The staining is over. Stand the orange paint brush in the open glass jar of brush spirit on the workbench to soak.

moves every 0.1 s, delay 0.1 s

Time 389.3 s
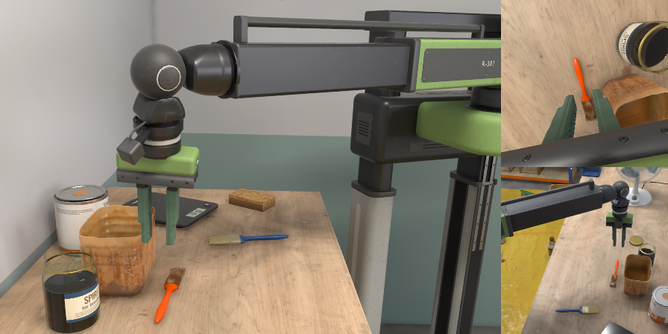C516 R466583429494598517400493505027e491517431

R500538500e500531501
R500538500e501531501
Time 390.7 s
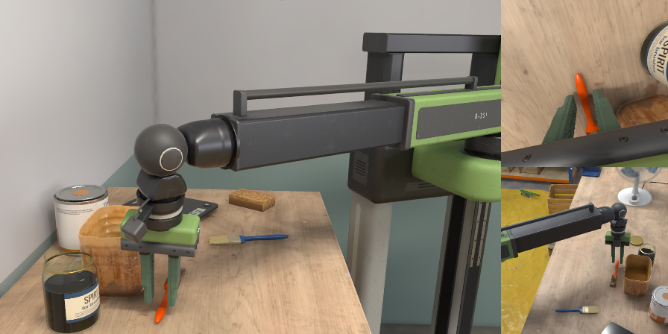C516 R466608429494598518400493505027e491542431

R501497499508500494500
R501496500508500494500
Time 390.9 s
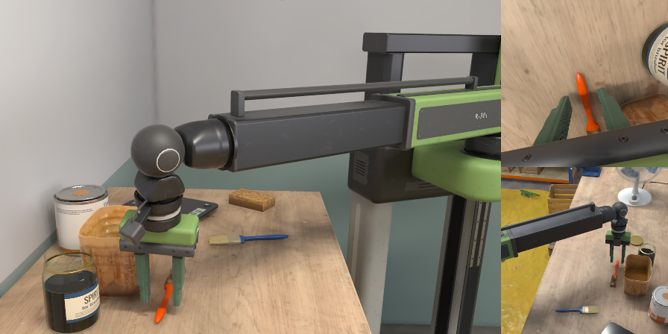C516 R466607429496598521400495504041e490542429

R501497500506500496500
hold
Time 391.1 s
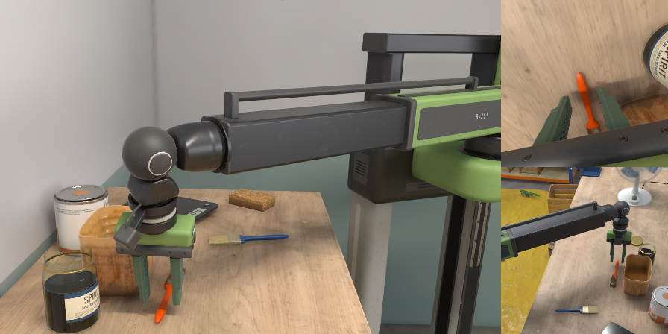C516 R466607428499597525400498504041e488542426

hold
R500499500
